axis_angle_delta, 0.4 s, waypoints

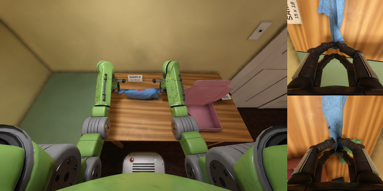R 578 -147 139, 15 0 -99, 99 0 15, 0, tips 18 -4 147, 18 10 146, -18 7 148, -18 -7 148. L 578 207 139, 16 0 -99, -99 0 -16, 0, tips 19 6 148, 18 -9 147, -18 -5 147, -18 4 147. Base. Head 0 57. Camera 104 0 798, 54 0 -84, 0 -100 0

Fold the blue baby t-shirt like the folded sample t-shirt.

right position: -3.7 -0.1 -2.7; rotation: 0.00 1.00 0.01 2.2; thumb: 0.1 2.9 -2.0; index: 0.0 -3.9 -2.7; middle: 0.0 -4.5 -3.3; ring: 0.0 4.4 -3.3
left position: -3.7 0.0 -2.7; rotation: -0.01 1.00 0.01 2.2; thumb: -0.1 -3.1 -2.1; index: 0.0 4.3 -3.1; middle: 0.0 3.9 -3.0; ring: 0.0 -3.9 -3.0
base: 0.0 0.0 0.0
head: 0.1 0.0
